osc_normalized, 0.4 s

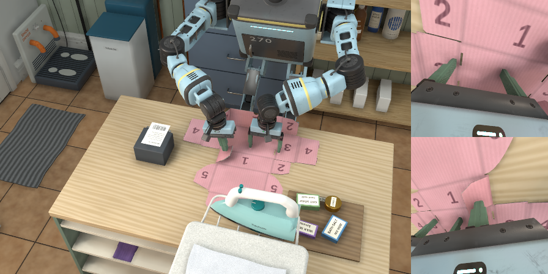R 612 -81 40, 0 21 -98, 0 -98 -21, 0. L 549 61 15, 0 0 -100, 1 -100 0, 100. Base. Camera 1757 226 1363, -65 -22 -73, -28 96 -4

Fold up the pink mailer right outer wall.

[-0.002, 0.029, -0.026, -0.037, 0.000, 0.003, 1.00, 0.000, 0.000, 0.000, 0.000, 0.000, 0.000, -0.81, 0.000, 0.000, 0.000]
